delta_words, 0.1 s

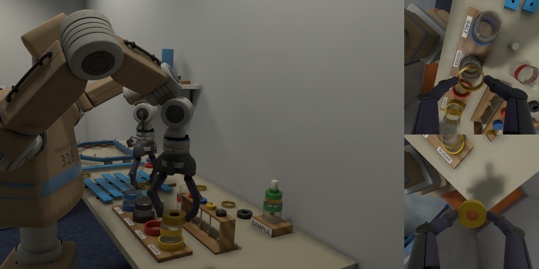R -50 336 813, 0 100 0, 96 0 -26, 49, tips 0 -32 145, 0 33 146. L -173 389 1187, 0 100 0, 61 0 79, 47, tips 0 31 145, 0 -32 146. Base. Camera 527, 1 18 98, 100 -4 0

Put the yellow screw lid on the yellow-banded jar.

R away 1 tipaway 0 close 15t500524493i500463487 L down 2 near 2 tipnear 1 close 15t500476493i500535488 B500500500
